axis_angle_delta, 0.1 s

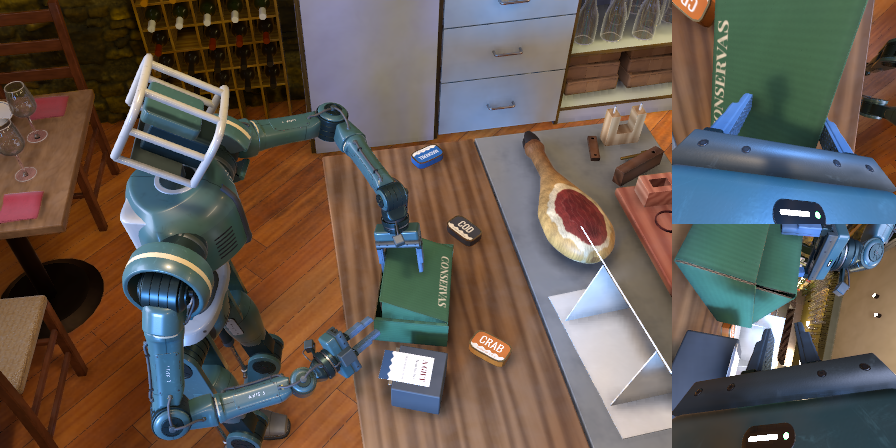R 447 -86 980, 68 72 11, -44 28 85, 30. L 508 119 969, 15 -25 -96, -99 2 -16, 85. Base. Camera 591 -1074 2381, -14 68 -72, 99 14 -7

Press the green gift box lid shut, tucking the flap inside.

right position: 0.0 -0.8 -0.4; rotation: 0.40 0.61 -0.69 8.7
left position: 0.0 0.1 -0.4; rotation: 0.09 1.00 0.00 1.1; gripper: 8.4
base: 0.0 0.0 0.0
